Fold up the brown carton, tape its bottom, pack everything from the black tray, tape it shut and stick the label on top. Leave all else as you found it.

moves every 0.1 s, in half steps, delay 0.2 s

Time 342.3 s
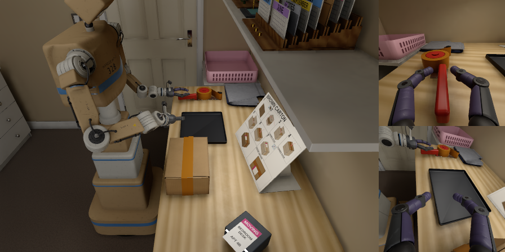C537 R480683508538552576592470475037t500473646i500527647e410646422 L490702617598513514515500401035t500526646i500474646e378667635

R574464499463492439500t500503500i500495499 L514460482500558518500t500501500i500498501e538420633
R574464501465494441500t500511497i500485495 L514468480502564518500
R574460501465494441500t500499501i500501501 L510470478504566518500
R570460503465494443500t500496502i500507503 L506468476506566518500t500501501
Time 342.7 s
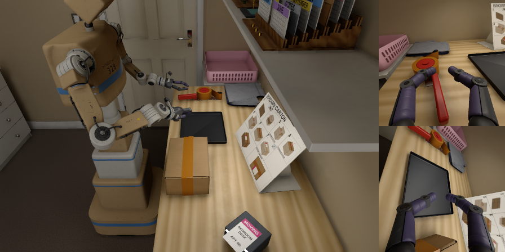C537 R496676507556550566570429494016t500482644i500515644e415645426 L492692613595525481481501402026t500522645i500479646e384653660

R564464503467496449500 L500466474508566516500
R546472503473496458500 L493464470510568514500
R528480502484498474500i500502501 L487464468510566514500
R512488500492500486500 L479456462514566514500
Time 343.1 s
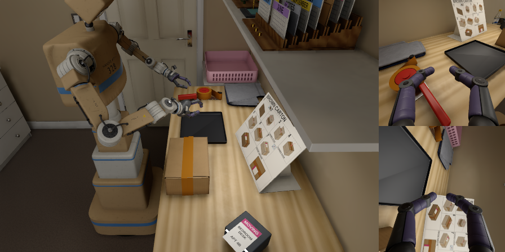C537 R511669508571541557538409517023t500480646i500519646e419646430 L492686606574536443438501421030t500524646i500477647e396637672

L469452459516564512500
L463448457518562510500
L459448455518558510500
L463456463516546508500
